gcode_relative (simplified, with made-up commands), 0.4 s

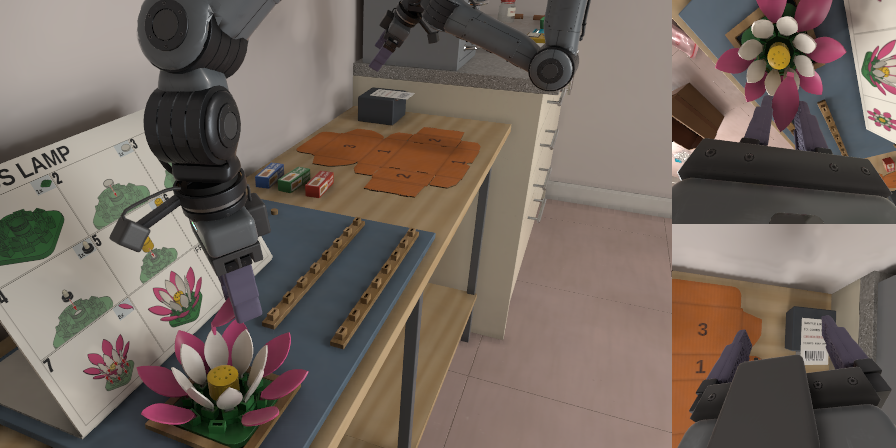R 494 -309 208, 60 -11 -79, 27 -90 33, 94. L 187 708 147, -5 -15 -99, 82 -58 5, 31. Base. Camera -158 1121 512, 43 -78 -46, -88 -48 0

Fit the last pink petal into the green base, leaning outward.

T2 G91 G1 X-29.7 Y57.6 Z0.6 A-0.7 B1.6 C-38.0 S28.7
